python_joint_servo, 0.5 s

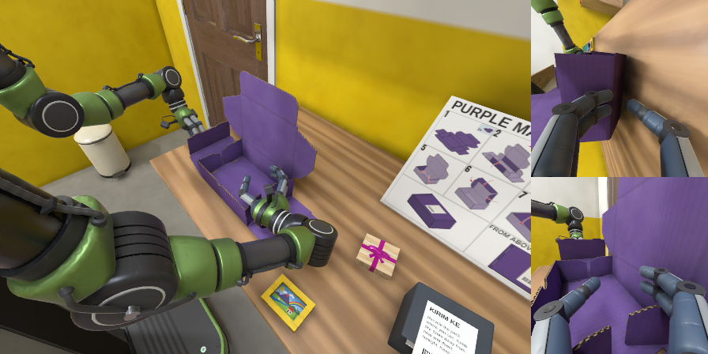R joints 12 10 55 74 -111 -35, 515 -73 904, 45 89 0, 89 -44 13, 53, tips 0 -35 145, 12 35 146, -12 35 146. L joints 22 7 79 25 -95 -112, 485 204 871, 0 -92 -40, 0 40 -92, 19, tips 0 19 145, 12 -18 147, -12 -18 147. Torso joints 716. Base. Camera 247 -448 1371, 42 56 -71, 78 -63 -3
right.servo_j([0.212, 0.176, 0.958, 1.292, -1.929, -0.613])
right.gripper.move(0.053)
right.move_thumb(0.000, -0.035, 0.145)
right.move_index(0.012, 0.035, 0.146)
right.move_middle(-0.012, 0.035, 0.146)
left.servo_j([0.383, 0.127, 1.374, 0.430, -1.661, -1.953])
left.gripper.move(0.019)
left.move_thumb(0.000, 0.019, 0.145)
left.move_index(0.012, -0.018, 0.147)
left.move_middle(-0.012, -0.018, 0.147)
torso.move(0.716)
base.move(0.000, 0.000, 0.000)

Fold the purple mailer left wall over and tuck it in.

right.servo_j([0.215, 0.181, 0.928, 1.289, -1.925, -0.689])
right.gripper.move(0.056)
right.move_thumb(0.000, -0.036, 0.145)
right.move_index(0.012, 0.036, 0.146)
left.servo_j([0.351, 0.096, 1.444, 0.435, -1.684, -1.911])
